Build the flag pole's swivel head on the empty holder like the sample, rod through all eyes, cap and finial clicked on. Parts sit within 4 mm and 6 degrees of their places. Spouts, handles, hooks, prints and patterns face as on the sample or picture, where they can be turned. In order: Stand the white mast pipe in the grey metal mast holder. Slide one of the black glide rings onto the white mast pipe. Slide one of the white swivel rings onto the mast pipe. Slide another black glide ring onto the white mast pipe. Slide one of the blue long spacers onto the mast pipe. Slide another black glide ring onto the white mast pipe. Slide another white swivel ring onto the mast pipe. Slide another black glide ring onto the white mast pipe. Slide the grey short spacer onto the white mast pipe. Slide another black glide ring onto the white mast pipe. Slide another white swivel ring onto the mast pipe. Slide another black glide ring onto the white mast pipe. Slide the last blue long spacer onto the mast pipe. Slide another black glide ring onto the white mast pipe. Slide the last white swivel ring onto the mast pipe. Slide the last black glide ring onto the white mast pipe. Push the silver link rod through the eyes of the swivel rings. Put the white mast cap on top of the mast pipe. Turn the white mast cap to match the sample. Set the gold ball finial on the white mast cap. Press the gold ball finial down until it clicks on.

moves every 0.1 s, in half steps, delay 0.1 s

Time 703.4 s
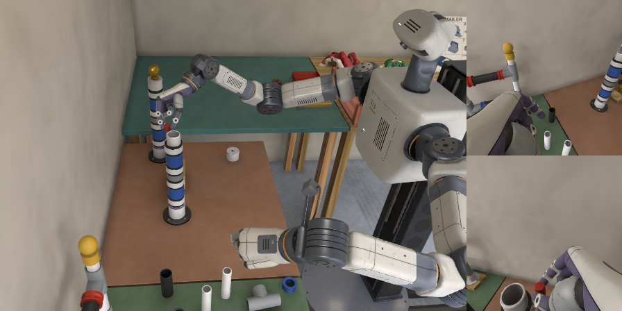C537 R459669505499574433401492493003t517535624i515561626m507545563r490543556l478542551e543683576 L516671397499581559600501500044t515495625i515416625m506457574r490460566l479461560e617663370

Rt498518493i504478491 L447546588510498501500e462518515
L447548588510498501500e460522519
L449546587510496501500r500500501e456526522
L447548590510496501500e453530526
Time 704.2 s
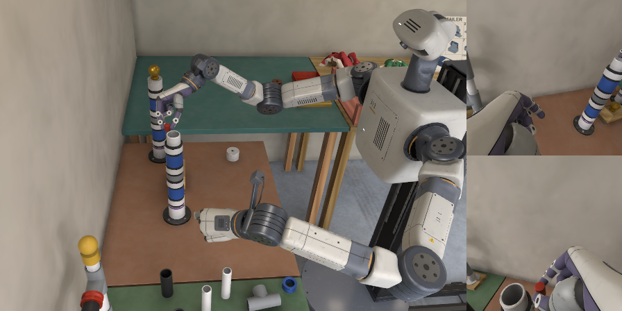C537 R459669505499574433401492493003t516535624i515561626m507545563r490543556l478542551e543683576 L495690433497571571600500504043t515493625i515414625m506457574r490460566l479461560e599674380

R502500502500500498500 L447548586516496502500
R504500503499500496500 L447548588516496502500
R504498501499500496500 L447548586516496500500e453532555
R504500501 L447548588516496500500e451530559
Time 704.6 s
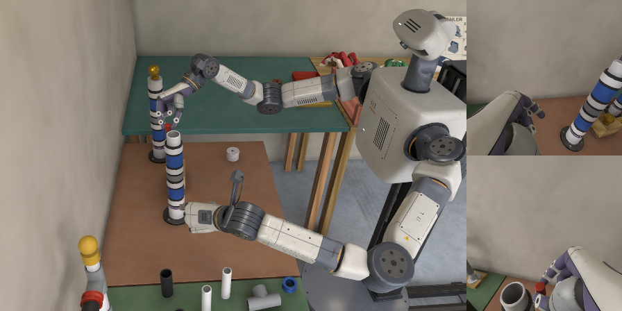C537 R460669506501574432400494493003t515535624i515561626m507545563r490543556l478542551e543683576 L484699450495562578600500506043t515493625i515414625m506457574r490460566l479461560e589682390

R504500501500500498500 L447546588514496502500e452530565
R504500503499500496500 L449546589512498502500e453532571
R504498503499500496500 L449546589512498500500e454528579
R504500501499500496500 L451542587512496500500
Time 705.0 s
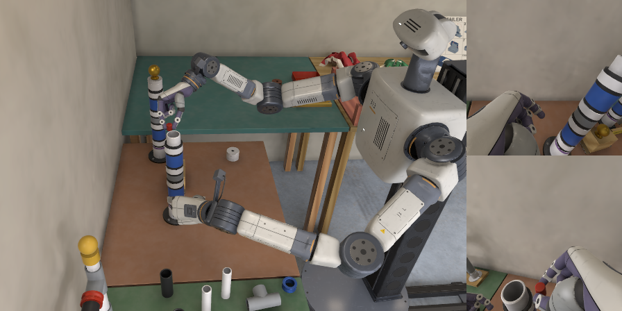C537 R461669506502574432400497493003t514535624i515561626m507545563r490543556l478542551e543682576 L473708468494555584600500508043t515493625i515414625m506457574r490460566l479461560e579688405

R504500501501500496500 L455538585512496502500
R504500501 L467530571510496503500
R504498501500500498500 L478520551508496501500
R504498501500500498500 L489508526506498501500
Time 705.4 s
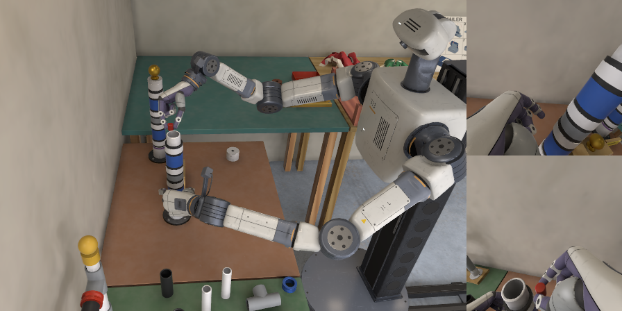C537 R461669507504574433400499493003t514534624i515561626m507545563r490543556l478542551e543682576 L466714483491548587600500510043t515493625i515414625m506457574r490460566l479461560e573692419

hold
L500500500
Rt503519494
hold
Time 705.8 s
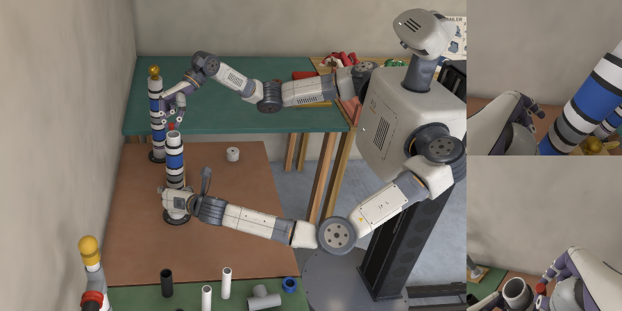C537 R462669507505574433400500493003t513534624i515560625m507545563r490543556l478542551e543682576 L466714484491547588600501510043t515493625i515414625m506457574r490460566l479461560e573693420

R500500500 L499500504
L498500512500500498500
L497500521
L497500527
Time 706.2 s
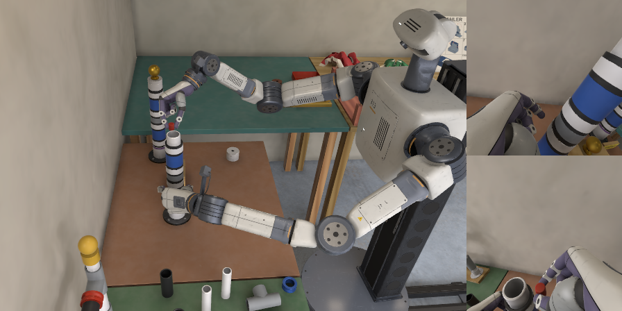C537 R462669507505574433400500493003t514534624i515560625m507545563r490543556l478542551e543682576 L465714487491547588600500510043t515493625i515414625m506457574r490460566l479461560e572692421

L498500529
L498500529
L499500522
hold
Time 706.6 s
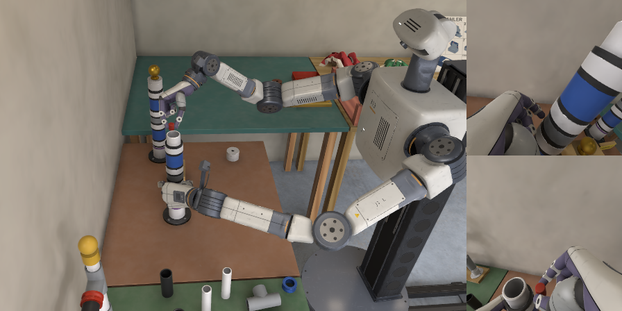C537 R462669507505574433400500493003t514534624i515560625m507545563r490543556l478542551e543682576 L465714491491547588600500510043t515493625i515414625m506457574r490460566l479461560e571692424

L500500502
Rt504520493i504479492
Lt500497500i500506500
R500500500
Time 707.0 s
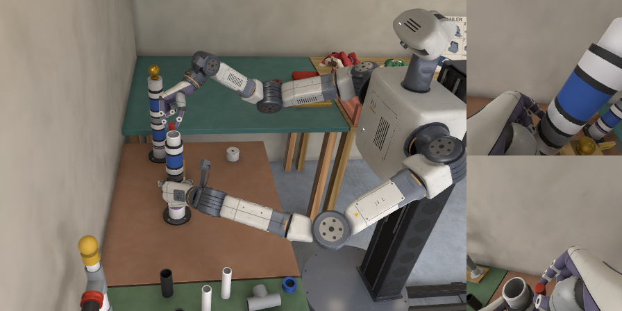C537 R462669507505574433400500493003t515534624i517560626m507545563r490543556l478542551e543682576 L465714492491547588600500510042t515493625i515415625m506457574r490460566l479461560e571692424

Lt500497500i500506500
Lt500497500i500505500
L500500500i500500501
Lt500497500i500499500
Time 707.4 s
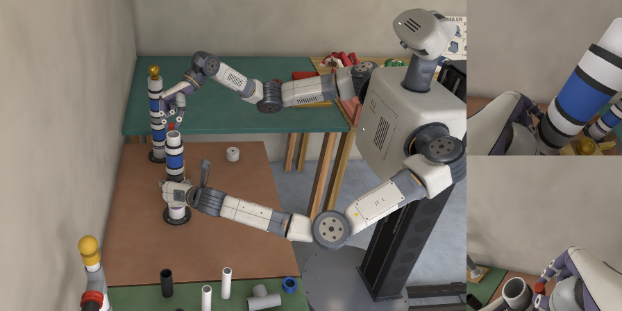C537 R462669507505574433400500493003t515534624i518560626m507545563r490543556l478542551e543682576 L465714492491547588599500510036t515489625i515419626m506457574r490460566l479461560e571692424

Lt500496500
hold
Lt500496500
Lt500496500
Lt500496500
Li500504500m500500499r500500499
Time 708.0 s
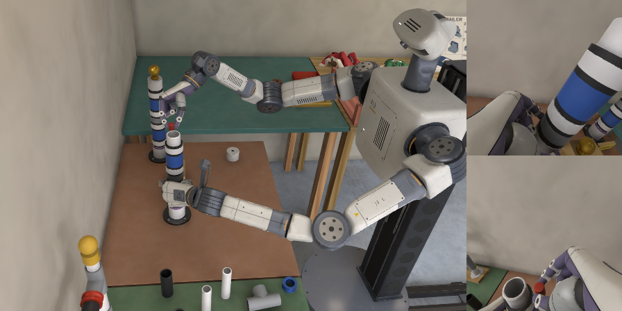C537 R462669507505574433400500493003t515534624i518560626m507545563r490543556l478542551e543682576 L465714492491547588600500510032t515484625i515418625m506457574r490460566l479461560e571692424

Rt504520493 Lt500494499i501508500m500500497r500500497l500500497
Ll501500497
Lt500493499i501508500m500500497r500500497
Li500508499m500500497r500500497l501499498
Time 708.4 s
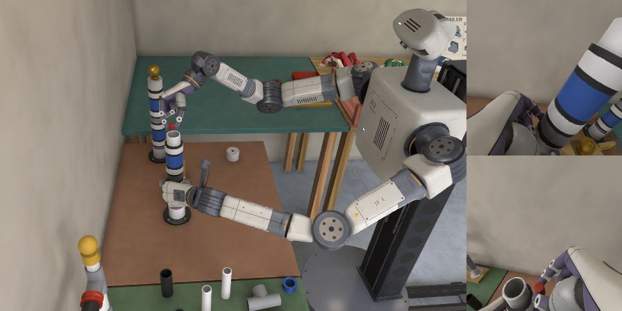C537 R462669507505574433400500493003t516534624i518560626m507545563r490543556l478542551e543682576 L465714492491547588599500510030t515484624i515420626m506457571r490460563l479461557e571692424

Lm500500497r500500497l500500498
Lm500500497r500500497l500500498
Lt501492499m500500497r500500497l500500498
L500500500500498500500
L500500500498494500500m500500497r500499498l500499498
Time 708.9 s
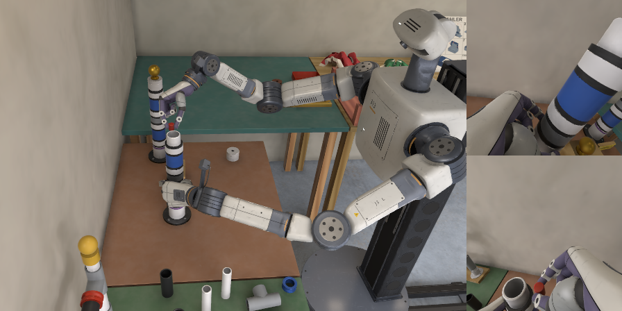C537 R462669507505574433400500493003t516534624i518560626m507545563r490543556l478542551e543682576 L465714492490547588599500511030t515484624i515421625m506457567r490460559l479460554e571692424

L502500500498490500500
L504502499500482500500e504490471
L504502501500476500500t500493499m500499499r499499499
L506502501500474500500
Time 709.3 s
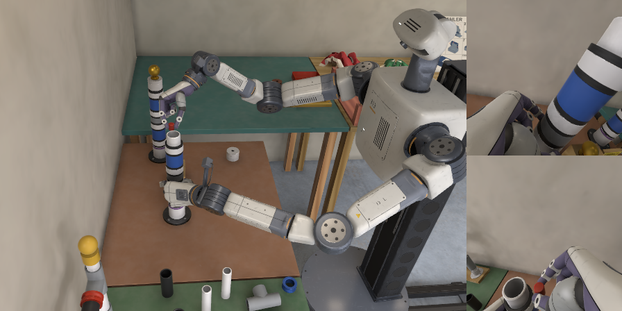C537 R462669507504574433400500493003t516534624i518560626m507545563r490543556l478542551e543682576 L465714492481548586598500521030t516484624i515421625m506456565r490459558l479459552e572690419

L506502503500474500500
Rt505520493i501480492 L506502503502472500500
L504500503502470500500
L504500501500472500500e520548528
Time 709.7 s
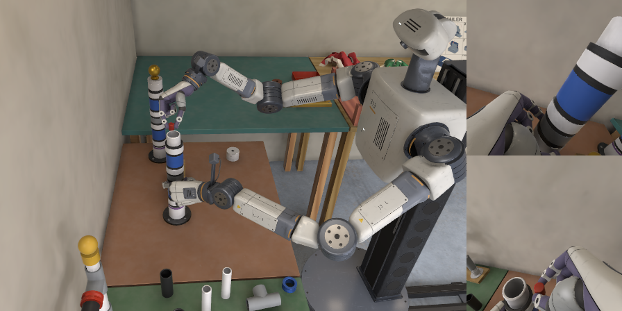C537 R462669507504574433400500493004t516534625i516560626m507545563r490543556l478542551e543682576 L466714492466547581592500539031t515484624i515421625m506456564r490459557l478459552e576697420

L502500500500478500500
R498500500 L500500500500486500500
R494500499
R491500495
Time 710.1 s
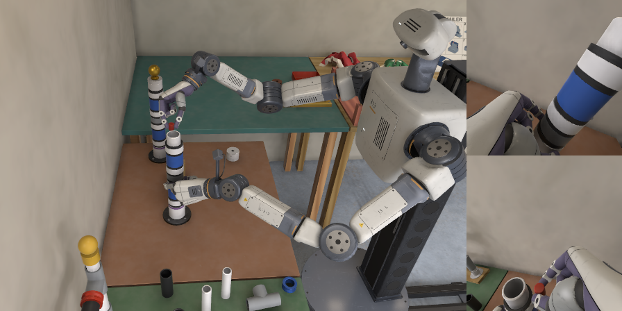C537 R461669507504574433400499493004t516533625i516560625m507545563r490543556l478542551e543682576 L466714492457547577588500548031t515484624i515421625m506456564r490459557l478459552e578702424

R487500494
R485500494
R487500494
R491500495
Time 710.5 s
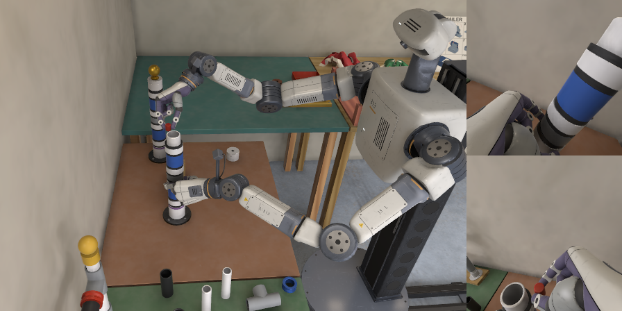C537 R459669505504574433400499493004t517533625i516560625m507545563r490543556l478542551e542680574 L466714492457547577587500548031t515484624i515421625m506456564r490459557l478459552e578702424

Rt503521492i503481493
hold
hold
R502502500
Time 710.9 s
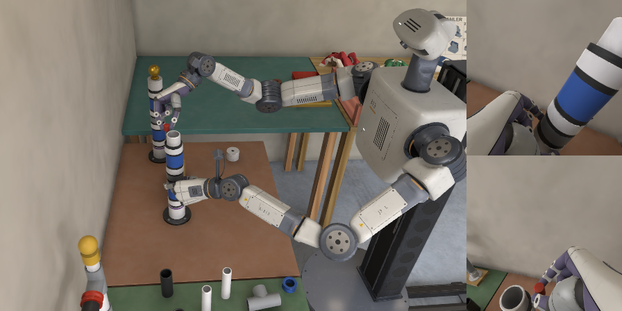C537 R458669505504574433400499493004t517534625i516560625m507545563r490543556l478542551e541680574 L466714492457547577587500548031t515484624i515421625m506456564r490459557l478459552e578702424

R502506502500500502500
R502508502
R500512502
R500512500
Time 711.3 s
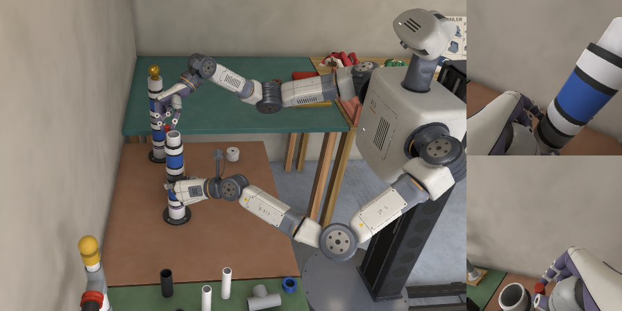C537 R459671505504574433400499493004t517534625i516560625m507545563r490543556l478542551e542681574 L466714492457547577587500548031t515484624i515421625m506456564r490459557l478459552e578702424

R500514500
R500514500
R498516500t502521492
R496514499500500498500
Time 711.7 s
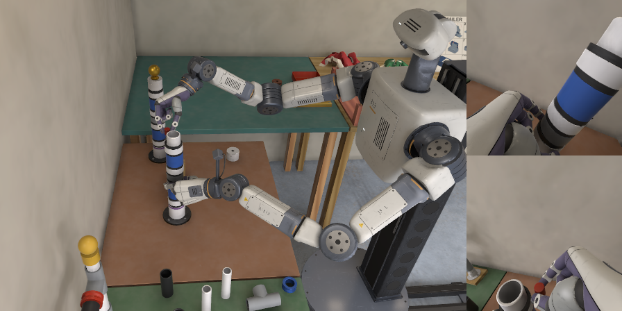C537 R459674505504574433400498493004t517534625i515560626m507545563r490543556l478542551e543683574 L466714492457547577588500548031t515484624i515421625m506456564r490459557l478459552e578702424

R494512499499500496500
R494508497
R494506499500500498500
R494504499
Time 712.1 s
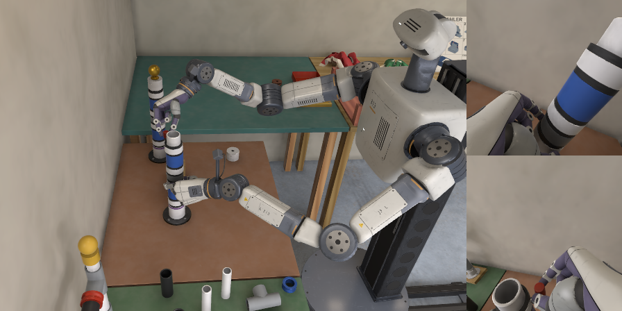C537 R457676505505574433400500493004t517534625i515560626m507545563r490543556l478542551e543683574 L466714492457547577587500548031t515484624i515421625m506456564r490459557l478459552e578702424

R496502503
R501500506
R503500510500500502500
R503502508
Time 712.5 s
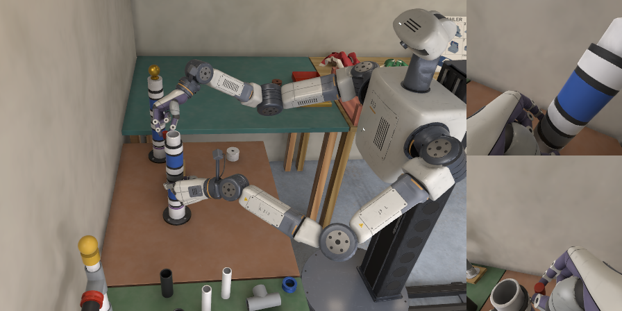C537 R457676506505574433400500493004t517534625i515560626m507545563r490543556l478542551e543683574 L466714492457547577587500548031t515484624i515421625m506456564r490459557l478459552e578702424

R503504504
R502504498t501520492
R503504496
R503504496
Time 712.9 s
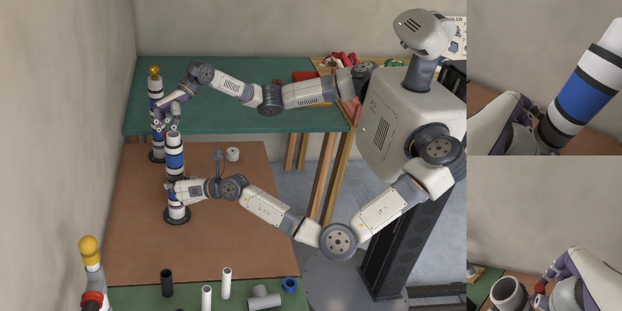C537 R458677505504574433400499493003t516534624i515560626m507545563r490543556l478542551e543684574 L466714492457547577587500548031t515484624i515421625m506456564r490459557l478459552e578702424

R502506498
hold
hold
hold
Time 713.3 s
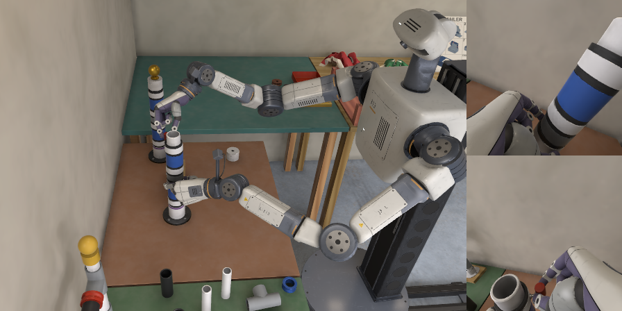C537 R458677505504574433400499493003t515534624i515560626m507545563r490543556l478542551e543684574 L466714492457547577587500548031t515484624i515421625m506456564r490459557l478459552e578702424

Rt501510497i502489497 Lt500496500i500503500
Rt500500501i500499500 Lt500499500i500500501
Rt500498500i500502500 Lt500502500i500498500
Rt500496500i499504500 Lt500504500i500496500
Rt500496499i499504499 Lt500508500i500493499m500501503r500500502l500500502
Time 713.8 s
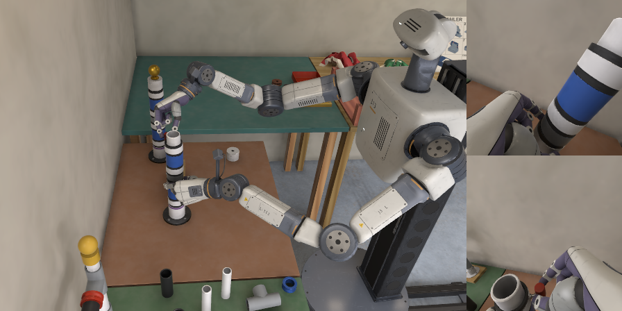C537 R458677505504574433400499493007t515531625i515563626m507545563r490543556l478542551e543684574 L466714492457547577587500548034t515486624i515418625m506456564r490459557l478459552e578702424

Li500495500m500501506r500502503l500500503
Rm500500503r500500503l500500502 Lm500500506r500501506l500501503
Rm500500505r500498506l501498505 Lm500500506l500500503
Rm500499504r500499503l500498503 Lm500500504r500500504l500500502
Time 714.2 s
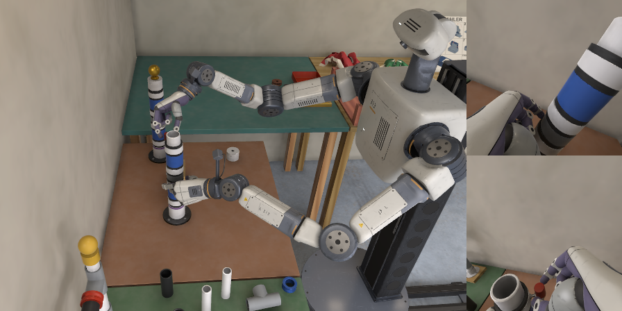C537 R458677505504574433400499493012t515528624i515566625m507545566r490543559l478541553e543684574 L466714492457547577587500548043t515493624i515413625m506456571r490460563l478460556e578702424

Ri500499500m500499506r500498505l501498505 Lm500500503
Rm499500504r500499504 Lm500500502r500500502l500500501
Rm499501504r500499504l501499504 Ll500500501
Rm500500502l500500502
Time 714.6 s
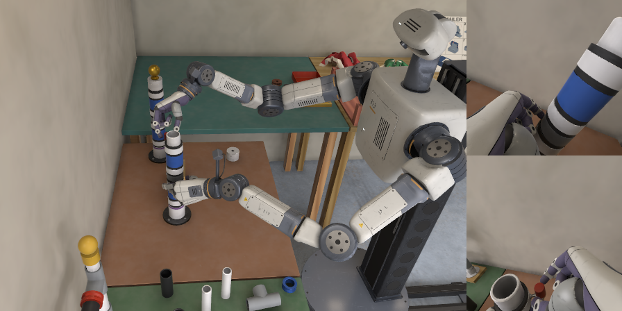C537 R458677505504574433400499493012t515528624i515566625m506544571r490541565l479539559e543684574 L466714492457547577587500548043t515493624i515413625m506457574r490460565l478459558e578702424

R500500502t500496500i500504500m500500502r500500502l500500501 L502500498
R506502513504502501500m500500502 L508500487l501501501
R512506531510502501500i500503500m500500502 L515500474
R527520551520502501500 L518500465498502500500
R539538564527498503500t500494500i500506500 L518498465496506499500l500501501
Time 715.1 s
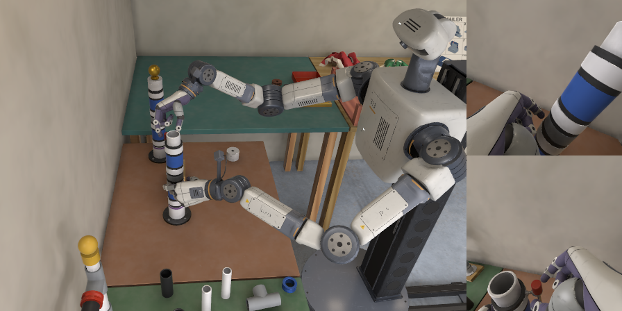C537 R460678509503577436400499494017t515525624i515569625m506544574r490541566l479539559e545686579 L467714489457547577587500548043t515493624i515413625m506457574r490460566l478460559e580702420

R546556571531496502500t500483500i500517500e529518569 L514496468491516495500
R550566572534494502500 L512488466485524494500
R553570568537496503500t500489500i500510500 L516474450481528492500l501500500
R556572559539496503500 L525464432479528493500
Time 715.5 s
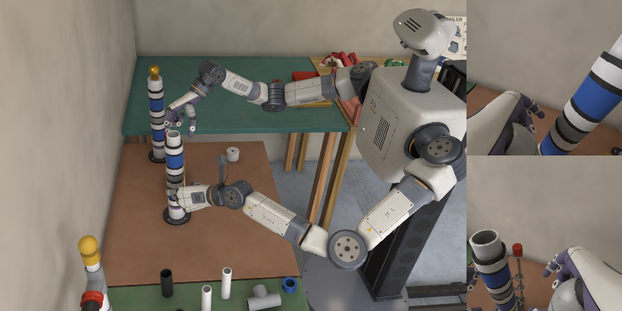C537 R469690524503589454400499491039t515510624i515584625m506544574r490541566l479539559e551690593 L471713482468554578593501538043t515493624i515413625m506457574r490460566l478461559e579692408

R559572553537498503500 L534452419479524493500
R562574554534500502500 L539448412481518494500
R562572560529500502500 L541446410485512494500e534446433
R565566566522500501500 L541446410485508496500e540450436
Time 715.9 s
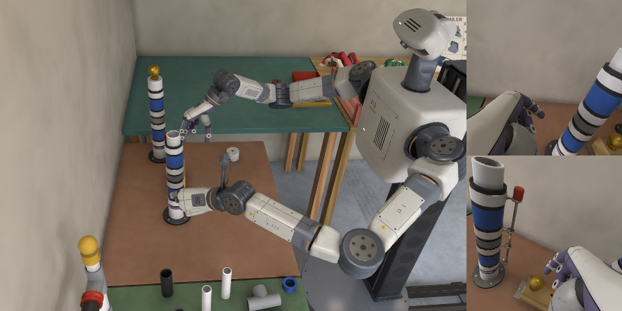C537 R481705536501597478400498490042t515508624i515586625m506544574r490541566l479539559e561694604 L478704466481565573597501524043t515493624i515413625m506457574r490460566l479461559e584679394

R564560572516498500500 L541446412488504498500e545456442
R562556577512496500500 L543446412490502497500
R563554581510494501500 L547448409492502497500
R563554581510494501500 L551448411492504497500
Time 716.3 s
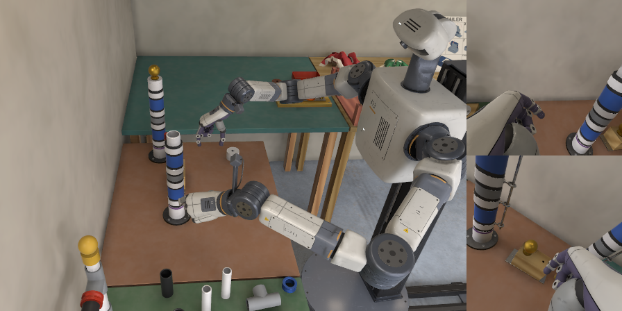C537 R495719553500599489401498488042t515508624i515586625m506544574r490541566l479539559e575694619 L488692445484572567598501522043t515493624i515413625m506457574r490460566l479461559e594671383

R561554581508492501500 L555454412494504499500
R559554581508492499500 L559460414496506499500
R557554579508492501500 L563468413496508499500
R552552572508492501500 L565472413496508499500
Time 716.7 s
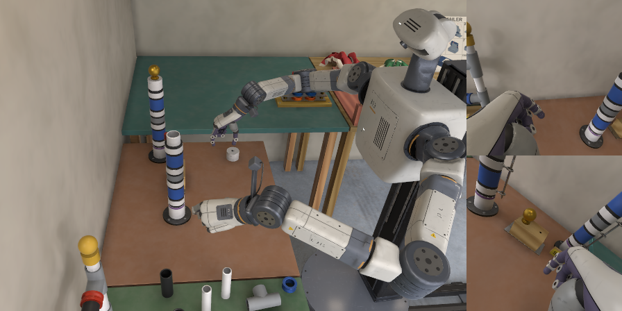C537 R505728568500600494401499484042t515508624i515586625m506544574r490541566l479539559e591685634 L498685430487575565598501519043t515493624i515413625m506457574r490460566l479461559e607667374

R539544553508494501500 L565472413494508499500e569476469
R524534533508496501500 L563468411494506499500e565474473
R512520515 L559468410492504499500e562474478
R503508506502498500500e501488504 L557468410492504497500e556476483
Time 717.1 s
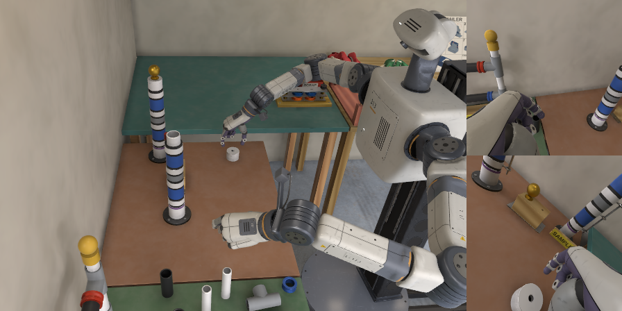C537 R512736577498600500402498480042t515508624i515586625m506544574r490541566l479539559e598678639 L511679412490577563599501514043t515493624i515413625m506457574r490460566l479461559e620662369

L555468412492506497500
L550470421494506499500
L538476437494504499500
L525484458496504499500
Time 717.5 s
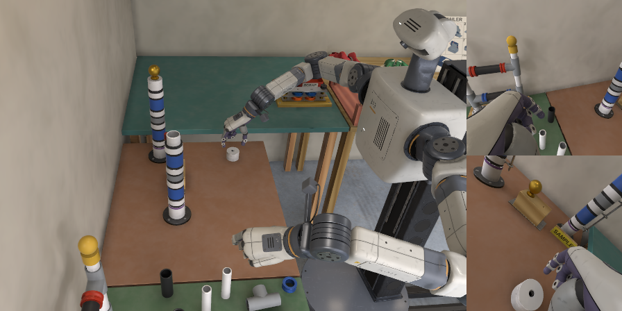C537 R513736578499600500402499479042t515508624i515586625m506544574r490541566l479539559e597676639 L523673394493581558599501511043t515493624i515413625m506457574r490460566l479461559e629659367

L512490480
L503498494
hold
L500500500
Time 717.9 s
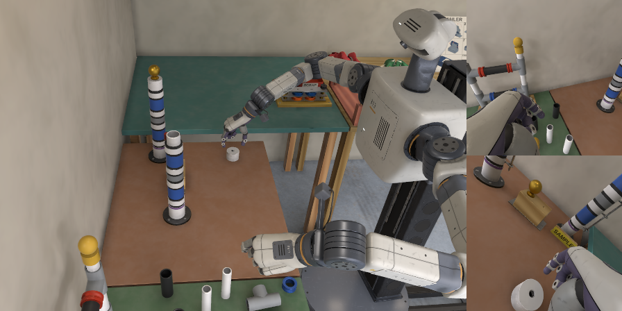C537 R512736578499600500402499479042t515508624i515586625m506544574r490541566l479539559e597677639 L524671391494581558600501510043t515493624i515413625m506457574r490460566l479461559e630658366

hold
R500508500
R502518500
R502530498t500504500i500498500
R500536498t500508500i500494500m500500499r500500498l500500499
